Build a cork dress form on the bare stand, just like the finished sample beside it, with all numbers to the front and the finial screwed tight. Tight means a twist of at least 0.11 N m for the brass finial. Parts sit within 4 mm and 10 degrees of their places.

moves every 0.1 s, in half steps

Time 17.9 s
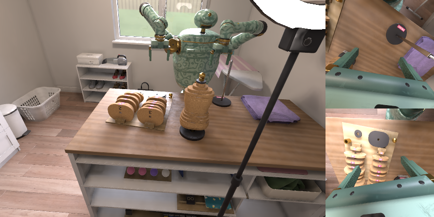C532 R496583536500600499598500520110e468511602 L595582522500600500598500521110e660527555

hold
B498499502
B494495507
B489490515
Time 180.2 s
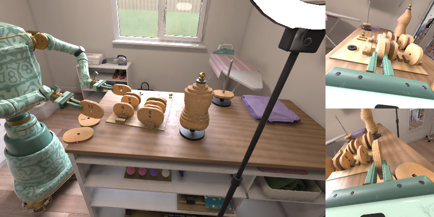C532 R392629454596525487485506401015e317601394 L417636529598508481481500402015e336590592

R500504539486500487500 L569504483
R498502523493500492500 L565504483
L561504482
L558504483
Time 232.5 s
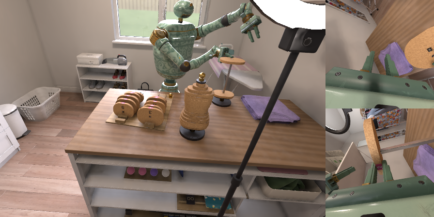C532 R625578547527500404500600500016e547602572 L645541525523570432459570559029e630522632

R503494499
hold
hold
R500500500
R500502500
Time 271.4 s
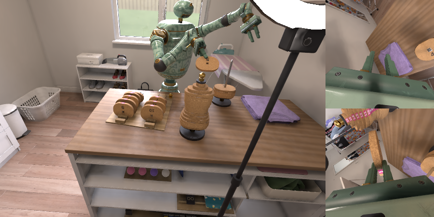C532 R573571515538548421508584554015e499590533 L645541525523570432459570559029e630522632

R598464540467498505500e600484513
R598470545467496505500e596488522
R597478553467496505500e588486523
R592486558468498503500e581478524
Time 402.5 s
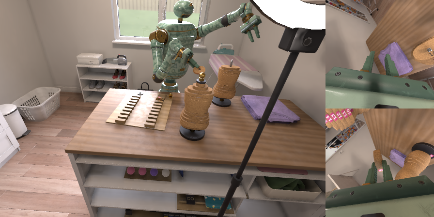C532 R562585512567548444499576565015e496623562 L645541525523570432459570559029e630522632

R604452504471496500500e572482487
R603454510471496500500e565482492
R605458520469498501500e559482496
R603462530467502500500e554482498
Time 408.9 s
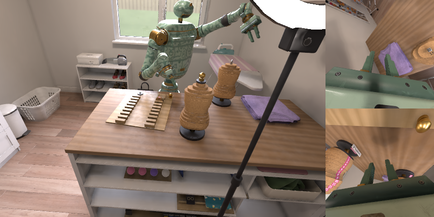C532 R525627521546581463511537592030e466629584 L645541525523570432459570559029e630522632

R388532508539508507500e412462499
R388530515539508507500e414456505
R392528519539508507500e419454509
R399530520536510508500e429456511
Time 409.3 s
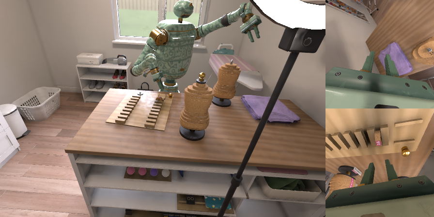C532 R502633524541590484515511598030e448621586 L645541525523570432459570559029e630522632

R429538516528508506500e462476516
R461544509518504504500
R485532504509502504500
hold
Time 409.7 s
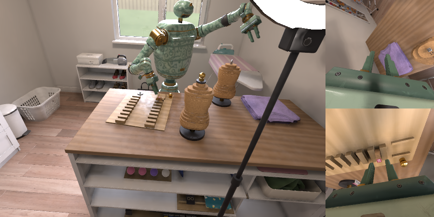C532 R494641526538592493518500598030e444618589 L645541525523570432459570559029e630522632

hold
R500500500500500500500
hold
R500502500500500500497
R505516498
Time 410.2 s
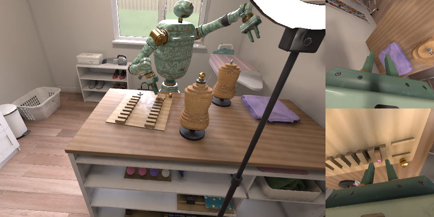C532 R494641525537592493518500598030e444618589 L645541525523570432459570559029e630522632

R513534495500500500496
R517542492e542530510
R514540493e542530510
R511526496e525518507
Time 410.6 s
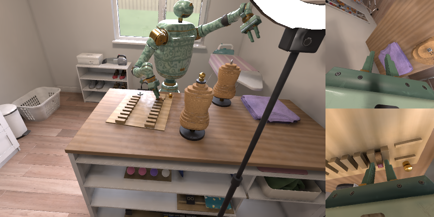C532 R497649524537592494518500598026e451623590 L645541525523570432459570559029e630522632

hold
hold
hold
R499498502500500500481
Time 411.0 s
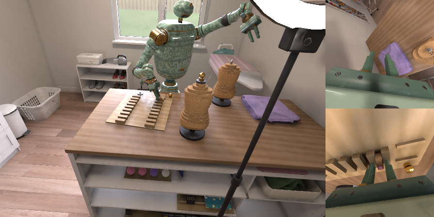C532 R498650524537593493518500598026e452624591 L645541525523570432459570559029e630522632

hold
hold
hold
R500486500
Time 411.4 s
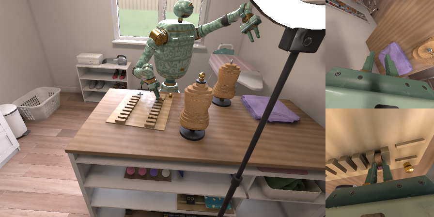C532 R498650524537593493518500598015e452624591 L645541525523570432459570559029e630522632

R500464500
R508444486493500501500
R526432462484498501500e496482447
R549426446472498503500e518492436
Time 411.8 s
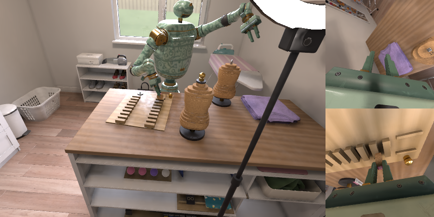C532 R500640520537592488518505598015e448620583 L645541525523570432459570559029e630522632

R565426449468498503500e529496436
R576424460465498504500e535496439
R581426473463498503500e541496444
R586428485462498502500e546498448
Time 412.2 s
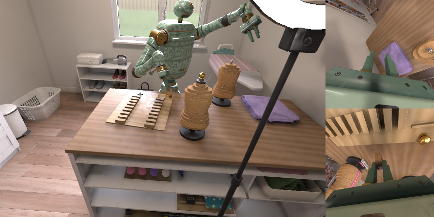C532 R516624511534588467516530594015e455618570 L645541525523570432459570559029e630522632

R591430493463496503500e550498448
R592430500463496503500e562494447
R593430503463496503500e572494449
R591432504464496501500e582494452
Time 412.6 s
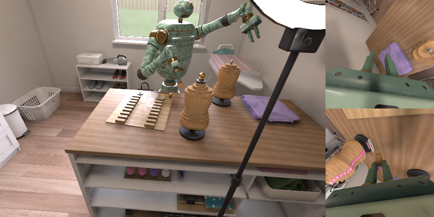C532 R535610510532577445512554583015e468617558 L645541525523570432459570559029e630522632

R591430504464496501500e590494458
R593430503464496501500e598490464
R593430503465496504500e596484469
R592430505465496504500
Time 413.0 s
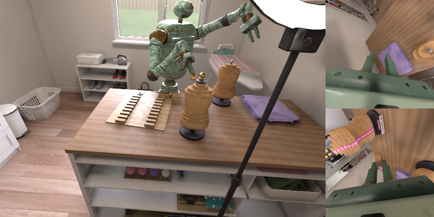C532 R555595511532561428509574567015e489614550 L645541525523570432459570559029e630522632

R592430507463496503500
R593430509463496503500
R593434514465496504500
R596440520466496502500
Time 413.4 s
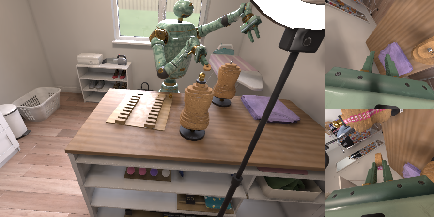C532 R575580513532541415505589545015e507607545 L645541525523570432459570559029e630522632

R597448529466498502500e570452486
R595456537470498504500e572454496
R594464545472498505500e576460506
R594474554472500503500e578466518
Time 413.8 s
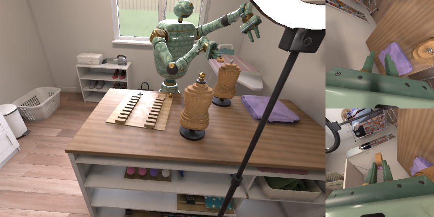C532 R596570521532521408502597523015e523597545 L645541525523570432459570559029e630522632

R592482560475500502500
R589490565477502503500
R581498568481502502500
R567512561486502502500
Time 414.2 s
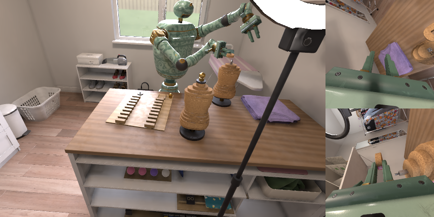C532 R614567534530505405501600505015e540592554 L645541525523570432459570559029e630522632

R548526544490500502500e536494532
R528528526495500502500
R511514509
hold
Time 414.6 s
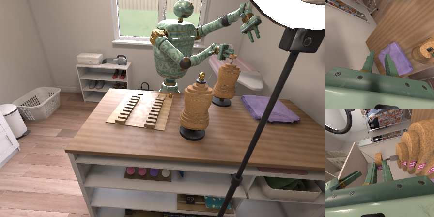C532 R621571541529500404500600500015e545592559 L645541525523570432459570559029e630522632

hold
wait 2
R498500499
R498502499
hold
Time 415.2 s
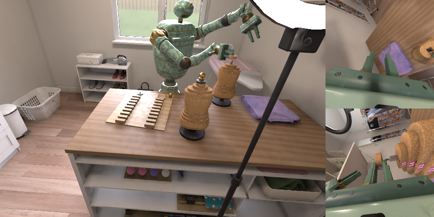C532 R621571541529500404500600500015e545592559 L645541525523570432459570559029e630522632

hold
hold
R499510502
R499520502
R497522501
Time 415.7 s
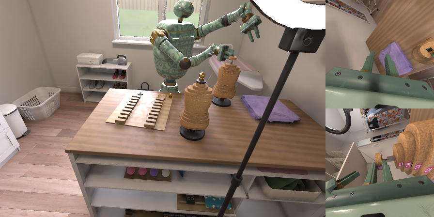C532 R621574541529500404500600500015e544593559 L645541525523570432459570559029e630522632

R497518501
R499516502
R500516500
R500510500
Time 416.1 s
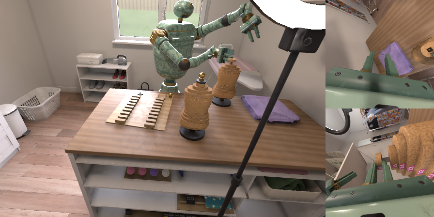C532 R621577541529500404500600500015e543595559 L645541525523570432459570559029e630522632

hold
hold
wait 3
R498496504
hold
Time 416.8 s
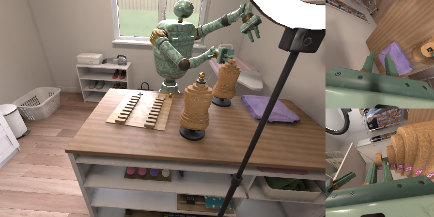C532 R621578541529500404500600500015e543595559 L645541525523570432459570559029e630522632

hold
hold
R499502502
R499504502498500499510
R499504502500500500506
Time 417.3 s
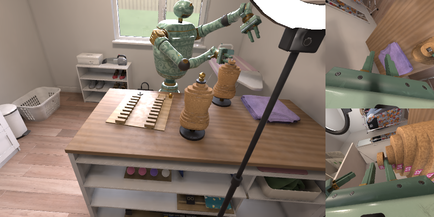C532 R621579541529500404500600500024e543595559 L645541525523570432459570559029e630522632

R499502502
R499500502
hold
hold
R495498520500494500500
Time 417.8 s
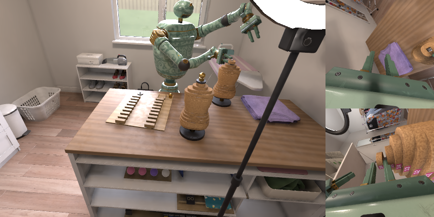C532 R621579541529500404500600500021e543595560 L645541525523570432459570559029e630522632

R490496537500490500500
R484480545502490501500
R476468542505490502504e499506506
R462484526515488505500e480516495
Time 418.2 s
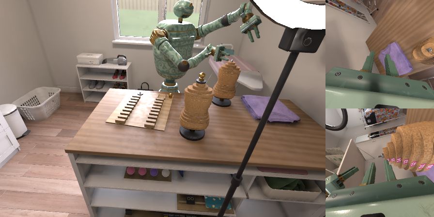C532 R618575549536503407499600502025e542598561 L645541525523570432459570559029e630522632

R445508505525484507504
R438526491529482509500
R436534486529480509503
R438538487531480510500
